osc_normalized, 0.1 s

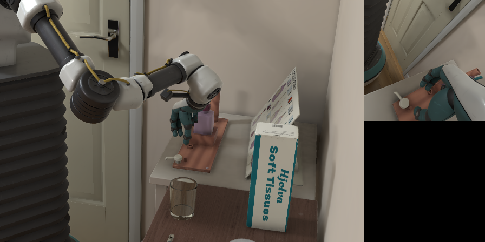R 380 -369 85, 0 0 -100, 26 97 0, 42, tips 14 18 124, 24 75 125, 7 75 125, -10 40 66, -22 39 60. Base. Camera -581 -1589 823, 56 72 -41, 80 -60 4

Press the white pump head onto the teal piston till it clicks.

[-0.021, -0.010, -0.046, 0.000, 0.000, 0.010, 0.13, 0.000, 0.000, 0.000, 0.000, 0.000, 0.000, 0.000, 0.000, 0.000, 0.000, 0.000, 0.000, 0.000, 0.000, 0.000, 0.000, 0.000, 0.000]
